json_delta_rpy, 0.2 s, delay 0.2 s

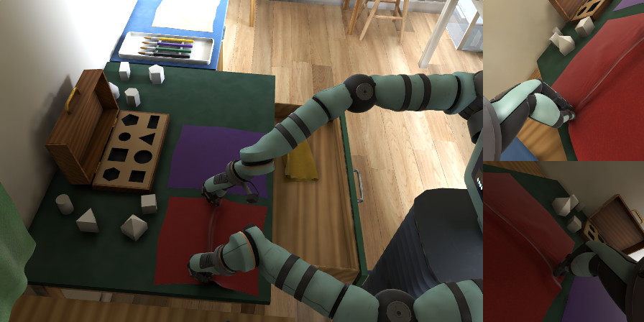R 728 -80 823, 1 0 -100, 100 -5 1, 0, tips 11 54 98, 17 32 101, 3 46 105. L 739 130 825, 1 0 -100, -100 5 -1, 0, tips 14 -29 104, 18 -38 104, 4 -33 103. Base. Camera 676 541 1728, -1 -65 -76, -100 -4 5

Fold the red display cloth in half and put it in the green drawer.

{"right": {"position": {"x": -0.5, "y": 0.6, "z": 7.1}}, "left": {"position": {"x": -0.2, "y": 0.3, "z": 6.9}}}
